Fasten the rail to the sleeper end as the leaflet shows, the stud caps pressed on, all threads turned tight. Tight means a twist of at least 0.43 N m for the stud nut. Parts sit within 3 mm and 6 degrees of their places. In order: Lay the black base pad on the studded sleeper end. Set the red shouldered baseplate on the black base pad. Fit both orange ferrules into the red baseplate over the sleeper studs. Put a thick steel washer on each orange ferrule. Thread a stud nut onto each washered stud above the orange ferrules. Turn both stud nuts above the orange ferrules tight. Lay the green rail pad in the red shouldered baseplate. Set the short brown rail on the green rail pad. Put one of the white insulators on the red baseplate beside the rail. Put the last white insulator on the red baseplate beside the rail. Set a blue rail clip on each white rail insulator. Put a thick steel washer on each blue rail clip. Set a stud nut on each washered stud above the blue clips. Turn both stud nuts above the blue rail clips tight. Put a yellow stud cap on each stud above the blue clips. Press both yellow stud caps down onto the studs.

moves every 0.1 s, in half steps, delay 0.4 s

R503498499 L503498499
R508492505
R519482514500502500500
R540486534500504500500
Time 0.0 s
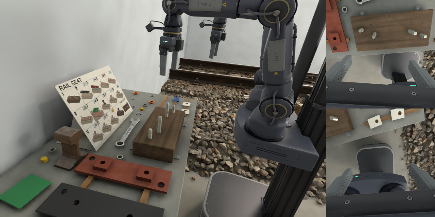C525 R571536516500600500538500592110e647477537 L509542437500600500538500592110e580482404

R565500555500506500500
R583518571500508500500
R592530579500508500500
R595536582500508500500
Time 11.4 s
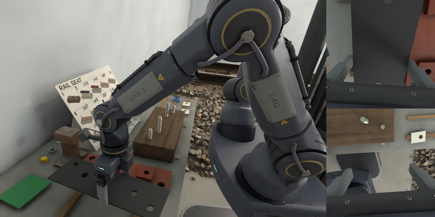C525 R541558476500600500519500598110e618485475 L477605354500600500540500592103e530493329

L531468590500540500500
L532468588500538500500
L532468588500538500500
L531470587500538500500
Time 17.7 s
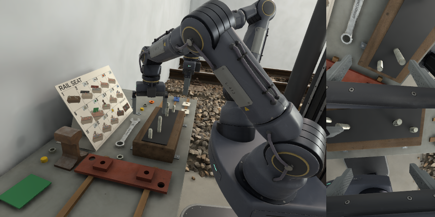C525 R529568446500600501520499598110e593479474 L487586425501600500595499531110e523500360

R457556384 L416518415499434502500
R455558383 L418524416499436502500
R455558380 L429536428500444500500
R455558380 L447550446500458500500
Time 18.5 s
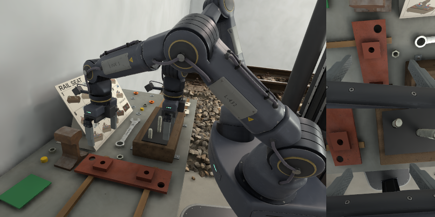C525 R511592397501600500521500598110e544485443 L452596390501600501530499595110e513510351

R486518473
hold
hold
R502498501
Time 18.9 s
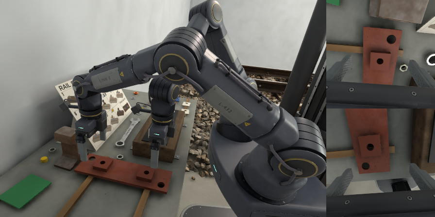C525 R504602378500600500522500597110e535493428 L449604387500600500522500598110e511513351

hold
hold
hold
L501498503
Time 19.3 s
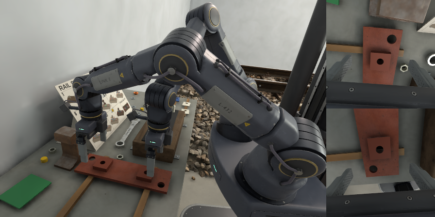C525 R502604375500600500522500598110e534494427 L449604387500600501522499598110e511513351

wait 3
R502518501 L502516501
R502536501 L502536501
R502552501 L502552501
R500554500502500501500 L502554501499500502500
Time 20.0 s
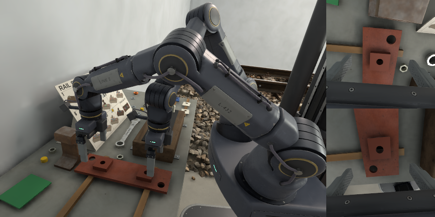C525 R502604375500600500522500598110e534494427 L449604387500600501522499598110e511513352

R502552501 L502552501
R502546501 L502546501
R502536501 L500536500
R502526501 L500526500
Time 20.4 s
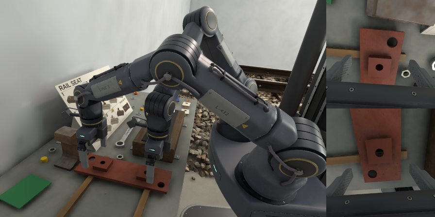C525 R502613376500600500522500597110e531499423 L449613388500600500522500598110e509517353

R502514501 L502514501
hold
hold
R502500501500500500460 L503500499500500500460
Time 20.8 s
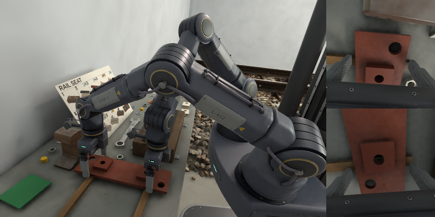C525 R502622376500600501522500597110e528503419 L448622388500600500522500598110e507522354

R502498501500500500460 L503500499500500500460
R502498501500500500460 L503500499500500500460
hold
R502500501500500500460 L503500502500500500460
R502500501500500500490 L502500501500500500490
R502500501500500500490 L502500501500500500490
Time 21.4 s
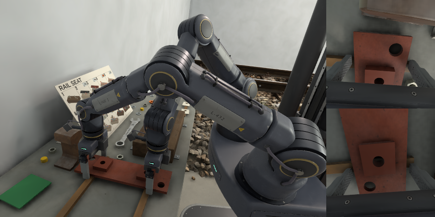C525 R502622376500600500522500598103e528503419 L448622387500600500522500598103e506522354

R502500501500500500490 L502500501500500500490
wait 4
R502490501 L502490501
R502480501 L502480501
R500464500 L502464501
R501452498 L502450501
R501446498 L502450501499500502500
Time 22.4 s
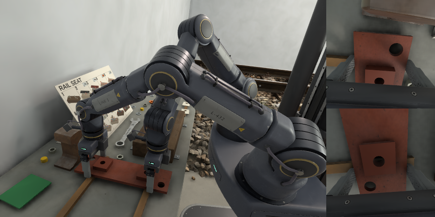C525 R502622376500600500522500598096e528503419 L448622387500600500522500598096e507522354

R503454499500498500500 L503452499
R505456503500494500500 L503452495499494502500
R511452505502490501500 L508448486499490502500
R519446507500484500500 L515444479500484500500
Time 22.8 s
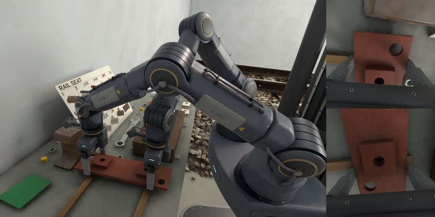C525 R502617376500600500522500598096e530500422 L449617387500600500522500598096e508518353

R522442509500480500500 L517440473500480500500
R521444511500478500500 L517442473500478500500
R520450510500480500500 L518448476500480500500
R516462508500484500500 L515460479498484499500
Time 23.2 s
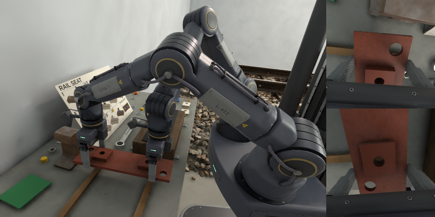C525 R504609376500600500517500598096e534495426 L449609385500600500517500599096e512512351

R511472505500488500500 L511470486498488499500
R510478504500492500500 L509476489500492500500
R508478505500492500500 L511474490500492500500
R511470505500488500500 L514468485500488500500
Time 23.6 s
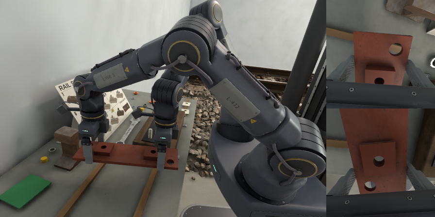C525 R508599378500600500502500600096e538490432 L453599379499600500502500600096e516505347

R514464508500484500500 L517462480500484500500
R518462509500480500500 L523462474498480499500
R517464511500478500500 L524462473498478499500
R515474510500480500500 L523472474501480498500
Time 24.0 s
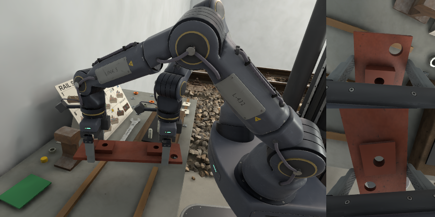C525 R509596379500600500496500600096e540488434 L454596377499600500495500600096e519502345

R512486507502484501500 L519486481501484498500
R507500504500490500500 L513500487501490498500
R503504502 L507504493e493506493
R503502499 L506500499498498499500e492508495
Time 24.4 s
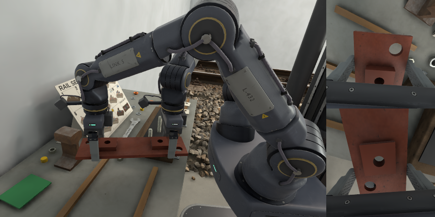C525 R512590381500600500482500598096e543486439 L458590371499600500481500598096e524496342

Le494506499
hold
hold
R502490501
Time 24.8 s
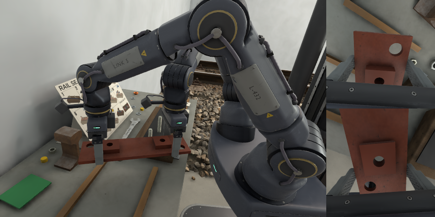C525 R513591382501600500476500597096e542486439 L460591368500600500475500597096e524496340

R502484501e495494504 L503484502e499492502
R502472501e495482504 L503470502e499480502
R502458501e499466502 L502456501e499466502
R502446501e503456502 L503444502e502458501
R502436501e504454505 L503434502e503454499
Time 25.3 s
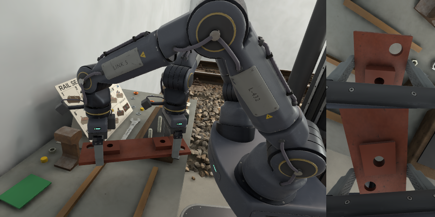C525 R514591382500600500476500597096e542486439 L460591368499600500476500597096e524496340

R502440501e502454504 L503438502e502454501
R502446501e501456503 L504446500e499456502
R502450501500498500500e500458500 L504450500e499458502
R502450501e500458500 L502448501e499460502
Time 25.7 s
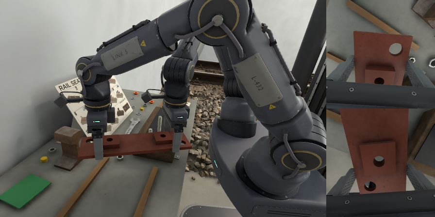C525 R514583382500600500476500597096e543478440 L460583369499600500476500597096e525487340

R502450501e500458500 L503448502e499460502
R502448501e499458502 L503448502e499458502
R502448501e499458502 L503448502e499458502
R503452499e498460499 L503450502e499460502
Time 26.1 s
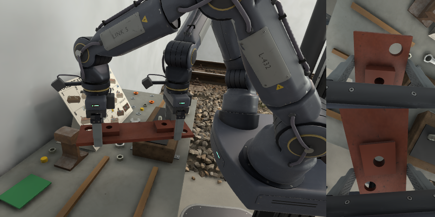C525 R513573382500600500475500597096e543468440 L460573368500600500475500597096e525478340

R503450499e500458500 L503450502e500458500
R503452499e498458499 L504452500e497458501
R502462501e495462497 L504460500e494462501
R502476501e492478495 L503474502e493480503
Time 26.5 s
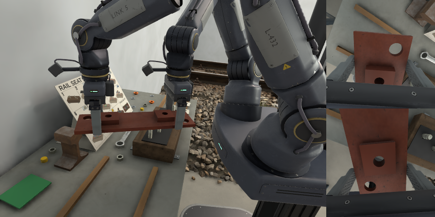C525 R513564382500600500476500597096e543460440 L460564368500600500475500597096e525469340

Le494496501
hold
hold
hold
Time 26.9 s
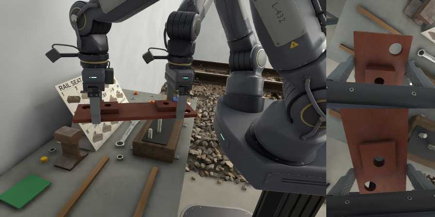C525 R513557382500600500476500597096e542452439 L460557368499600500475500597096e524462340

hold
B500497500
B501489500
B502479500
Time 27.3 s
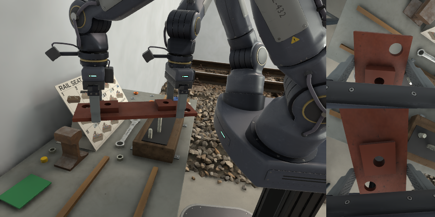C525 R513557382500600500476500597096e542452439 L460557368500600500476500597096e524462340

B503468500
B504458500
B506449500
B506443500
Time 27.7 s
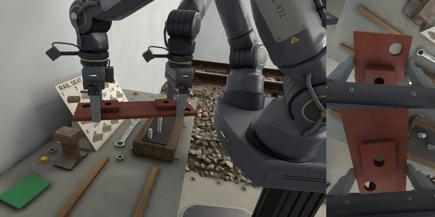C525 R513557384500600500476500597096e542452443 L460557370500600500476500597096e524462344

B507437500
B507434501
B507431501
B506430500
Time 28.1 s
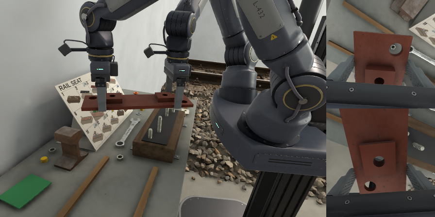C525 R512557403500600500476500597096e541452464 L459557390500600500476500597096e523462365

B506434500
B507436500
B507439500
B505447500
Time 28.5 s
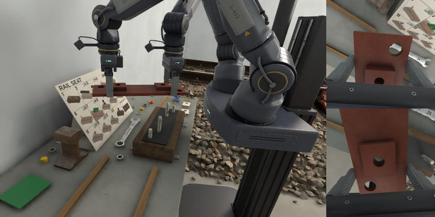C525 R511557432500600500475500597096e539452493 L457557418500600500475500597096e522462394

B504456500
B503465500
B503475500
B502485500
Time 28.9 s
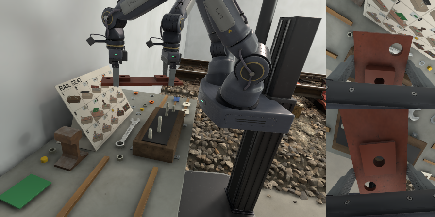C525 R509557459500600500476500597096e538452518 L456557446500600499475500597096e520462419

hold
hold
hold
hold
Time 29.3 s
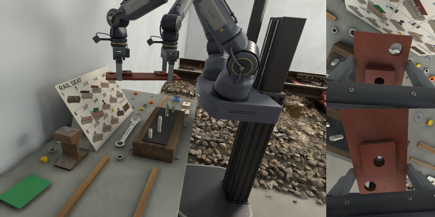C525 R509557473500600500476500597096e537452530 L455557459500600499475501597096e520462431

hold
R503482502 L504480500
R505472503499496502500 L507472497500496500500
R508468505499490502500 L515468488500490500500
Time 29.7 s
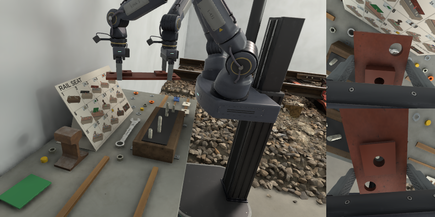C525 R509557473500600500475500597096e537452530 L455557459500600500475500597096e520462431

R512474507499484502500 L523472479501484498500
R515484510499478502500 L531482470501478498500
R517494511499472502500 L538494462501472498500
R516504512499468502500 L543504458501468498500
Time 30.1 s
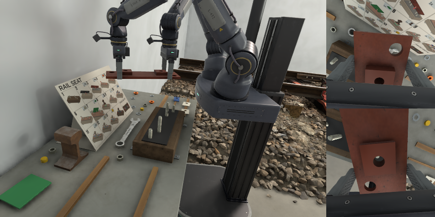C525 R509555473500600500474500596096e538451532 L456555459500600500474500596096e521460430

R514510511499468502500 L545510457501468498500
R514516511499466502500 L549514460501468498500
R513518510499468502500 L550516461501468498500
R513520510500468500500 L552518462501468498500
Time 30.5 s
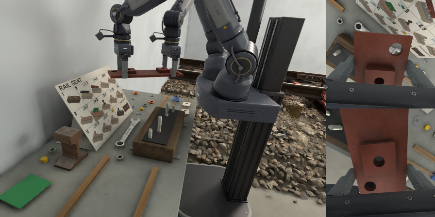C525 R512554475500600500457500590096e539451534 L462554451500600500457500590096e527456426

R509520508500468500500 L551520463501468498500
R507522507500468500500 L553520464501468498500
R506522506500468500500 L555520464500468500500
R507522504500468500500 L555520468500468500500
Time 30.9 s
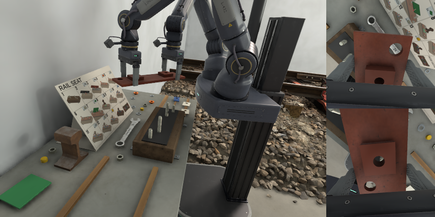C525 R514559478500600500436500577096e536452535 L472559442500600500436500577096e532453423

R505524503500468500500 L557522469501468498500
R504528500500468500500 L558526470501468498500
R503530499499470502500 L557526472500470500500
R501534498500470500500 L555530475500470500500
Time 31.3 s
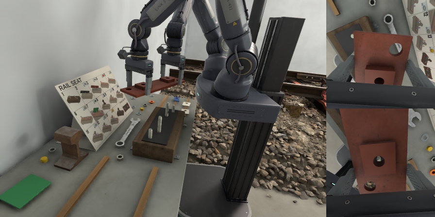C525 R515566479500600500419500559096e532455535 L483566434500600500419500559096e536451421

R501536498500472500500 L553536479501472498500
R501536498502476501500 L546536484501478498500
R501534498502484501500 L532532490501484498500
R503526499500490500500 L522524495501490498500
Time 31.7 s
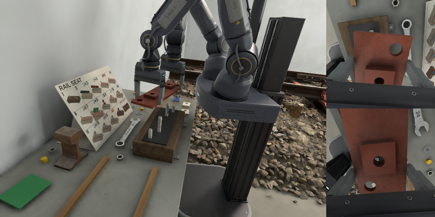C525 R515574479500600499408500538096e527460532 L494574428500600499408500538096e538450420

R502516501 L513514498
R503504502 L506502501
hold
hold
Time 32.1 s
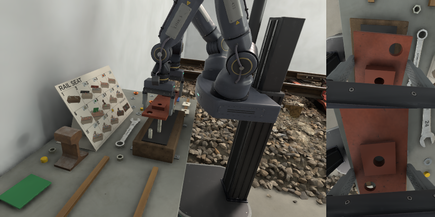C525 R515583478500600499403500523096e522465528 L502583424500600500403500523096e533453421

R501490503502500501500
hold
hold
hold
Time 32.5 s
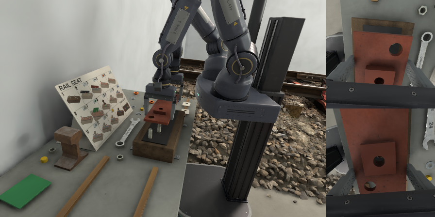C525 R515586478500600499403501522096e521466526 L503586424500600500403500522096e531454421

hold
R502492504
L505490503
hold
R502492504
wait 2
R501500503 L502496501
R501508503e491512492 L502504501
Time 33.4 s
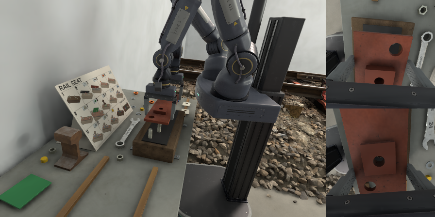C525 R515586478500600500402500522096e521466527 L503586424500600500402500522096e531454421

R501512503e490516489 L502508501
R501512503e491514488 L502510501
R502518504e492518483 L503516502
R502526504e490520478 L503524502
R503534502e487528471 L504532500
R502540501e485530467 L503538499
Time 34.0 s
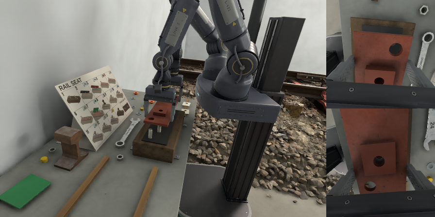C525 R515589478500600499402501522096e519468525 L503589424500600500402500522096e527456422

R501542503e486532465 L502540501
R502538504e488530469 L503538502
R502524504e493524477 L503522502
R503514502e495518485 L504510500
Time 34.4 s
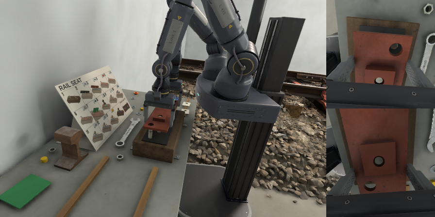C525 R515597478500600499402500522096e516473519 L503597424500600500402500522096e520463423

Re499508494 L503498502
R502494504
L503490502
hold
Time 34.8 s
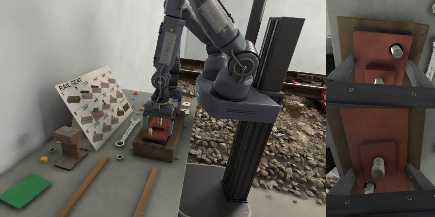C525 R515606478500600499402500522096e514478514 L503606424500600500402500522096e513470423

R501492503501502503500 L502490501500502500500
R503494502 L502492501
R503496502 L504494500
R503496502 L504496500500500500500
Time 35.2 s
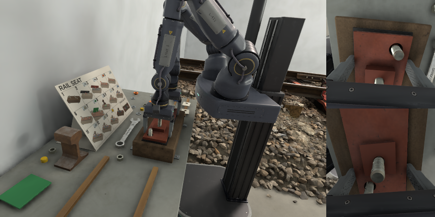C525 R515606478500600500402500522096e514478514 L503607424500600500402500522096e513470423

R501498503
L502496501
hold
hold
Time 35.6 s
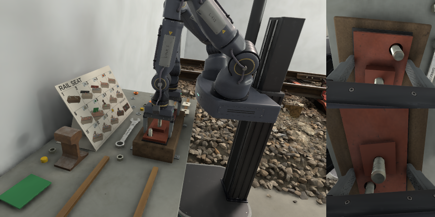C525 R515607478500600500403500522096e514478513 L503607424500600500403500522096e513470423

R502492501500500500500 L502490501
L502490501500500500500
hold
hold
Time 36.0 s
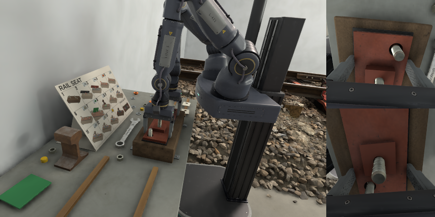C525 R515607478500600500403500522096e514478513 L503607424500600500402500522096e513470423

R503500502500500500514 L502498501500500500514
hold
hold
hold
hold
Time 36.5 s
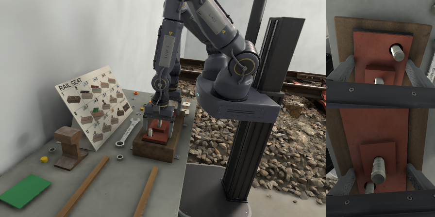C525 R515607478500600500402500522096e514478513 L503607424500600500402500522096e513470423

R502498501
hold
hold
R501482503501500503500 L503480502499500502500
